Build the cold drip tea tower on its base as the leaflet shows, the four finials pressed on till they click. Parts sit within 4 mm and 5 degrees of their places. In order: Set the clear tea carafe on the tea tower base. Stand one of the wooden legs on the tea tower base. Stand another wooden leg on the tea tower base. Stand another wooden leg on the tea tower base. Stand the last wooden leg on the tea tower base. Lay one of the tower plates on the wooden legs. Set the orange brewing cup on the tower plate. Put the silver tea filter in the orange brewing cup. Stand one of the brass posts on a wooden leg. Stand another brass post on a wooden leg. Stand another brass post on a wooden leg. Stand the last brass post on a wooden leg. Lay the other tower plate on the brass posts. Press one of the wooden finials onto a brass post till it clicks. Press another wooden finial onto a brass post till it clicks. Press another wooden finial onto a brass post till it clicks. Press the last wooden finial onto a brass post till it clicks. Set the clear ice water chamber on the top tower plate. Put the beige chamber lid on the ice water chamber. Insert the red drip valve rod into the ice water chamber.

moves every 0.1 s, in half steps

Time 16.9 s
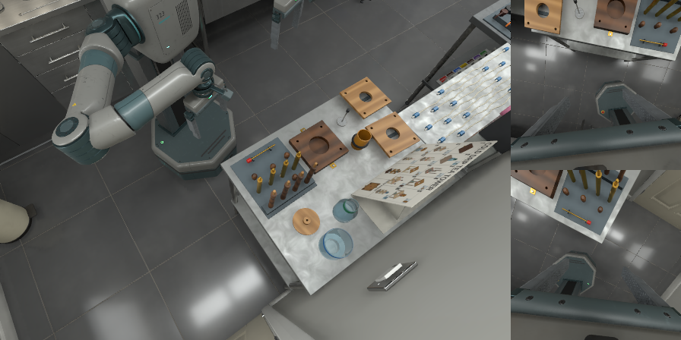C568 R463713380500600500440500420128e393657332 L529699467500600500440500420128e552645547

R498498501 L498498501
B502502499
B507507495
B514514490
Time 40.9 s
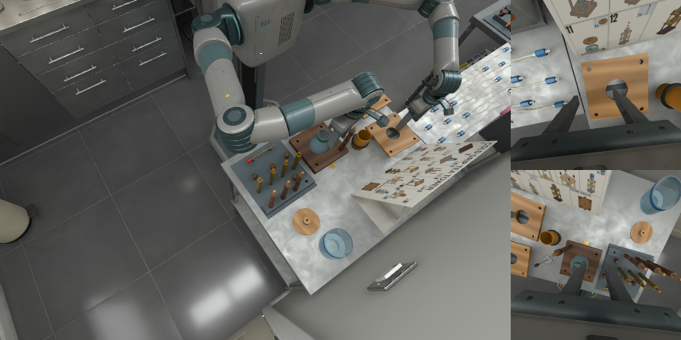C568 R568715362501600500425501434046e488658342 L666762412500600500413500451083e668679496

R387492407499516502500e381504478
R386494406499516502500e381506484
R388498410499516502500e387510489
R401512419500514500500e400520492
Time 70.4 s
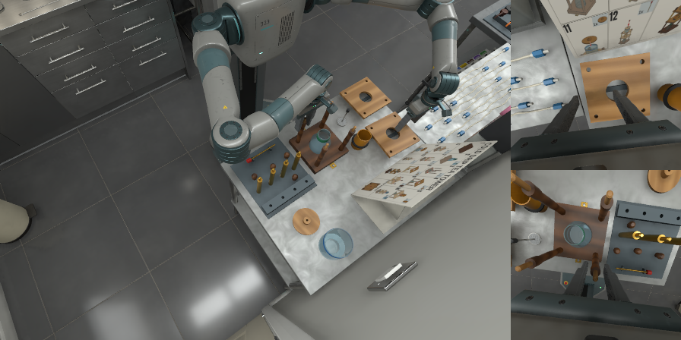C568 R548739394500600500417500444038e484668340 L665765411500600500413500451083e668680495

R494386495 L497548500
R489386482 L498536499
R476412452
R458448421500500500506
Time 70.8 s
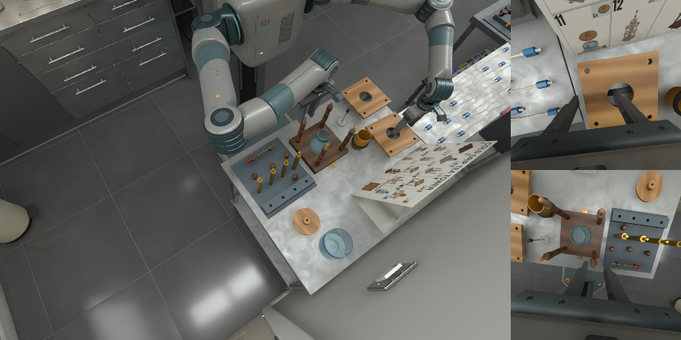C568 R547722392500600500417500444038e479657340 L666771411500600500413500451083e667683494

R446484394 L497500500
R440508381
R439522378e387536492
R440530381e396536497
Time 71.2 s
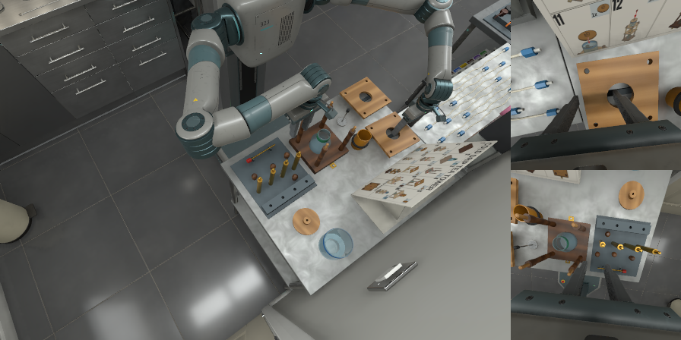C568 R538721374500600501417500444044e462660338 L665772411500600500413500451083e667684494

R445540393e409536500
R454550409
R469550438
R482542466
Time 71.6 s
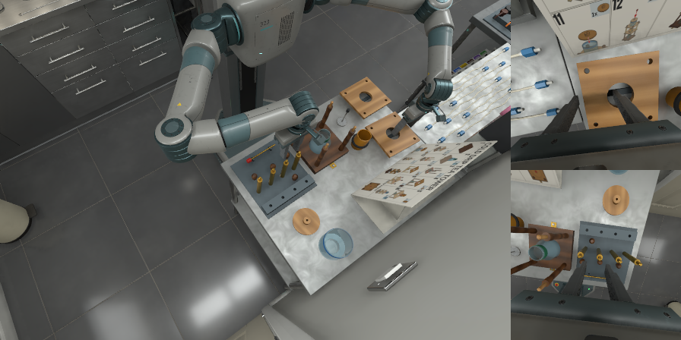C568 R531728358500600501417500444044e449666338 L665772411500600500413500451083e667684494

R492530488
R497518497
hold
hold
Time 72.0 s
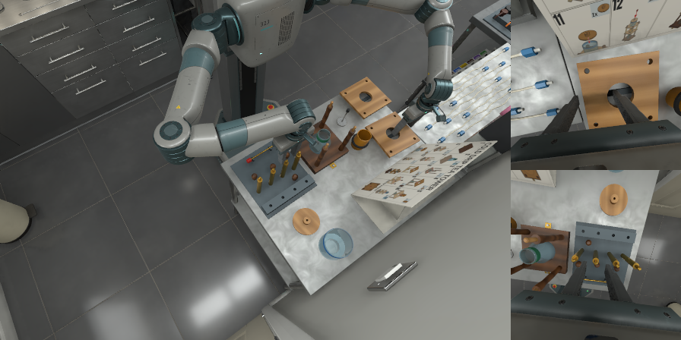C568 R530732356500600500417500444044e447669338 L665772411500600500413500451083e667684494

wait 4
L499500502
hold
hold
L499498502501500498464
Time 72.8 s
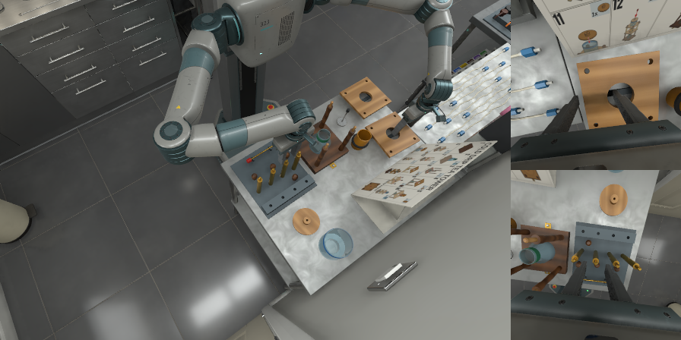C568 R530733356500600500417500444044e447669338 L665772411500600500413500451080e667684494

hold
hold
hold
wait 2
L499480502500500500490
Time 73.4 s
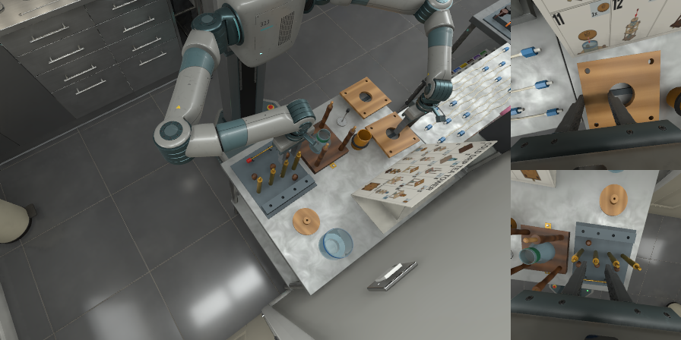C568 R530733356500600500417500444044e447669338 L665772411501600500413501451054e667684494

L497460500
L490422499
L477392499
L454374495e500444500
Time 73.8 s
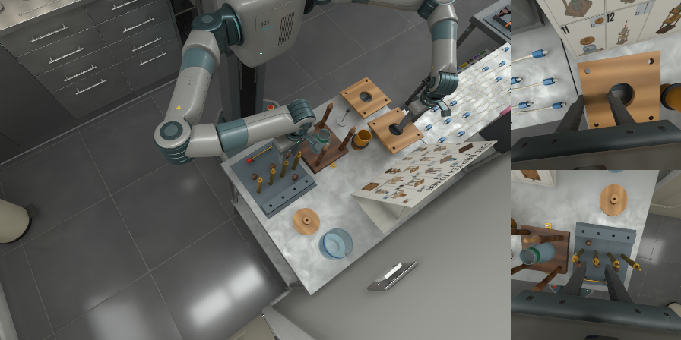C568 R530733356500600500417500444044e447669338 L664763411501600500413501451054e668680495

L430372492499498502500e498442490
L413378487e494442476
L403382487502496501500
L398386485
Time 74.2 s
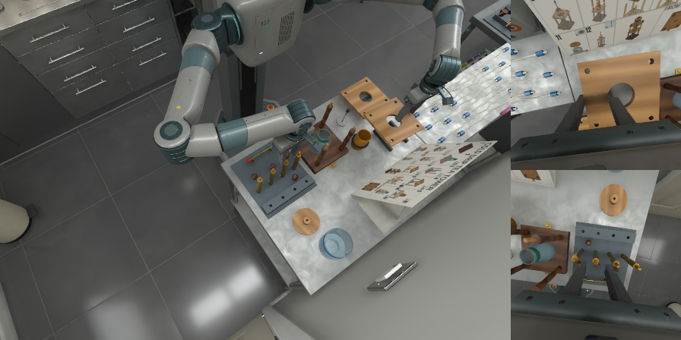C568 R530733356500600500417500444044e447668338 L651741409501600500413501450054e667670493

L396388486502496501500
L393392486
L386400485499496502500
L376416484e475448438
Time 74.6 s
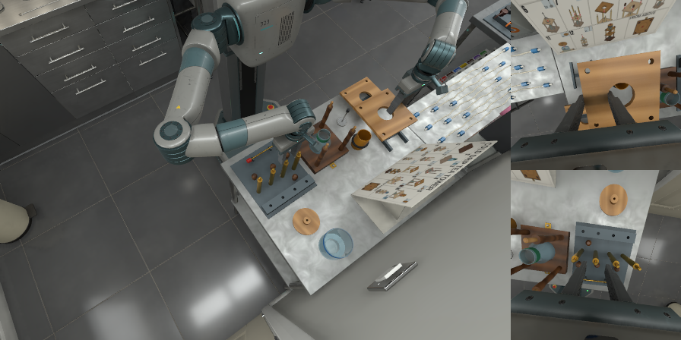C568 R530733356500600500417500444044e447668338 L633724406501600500414501449054e665662486

L367434482499496502500e468450427
L360454481e464454420
L356470480502496501500
L353480480500496503500
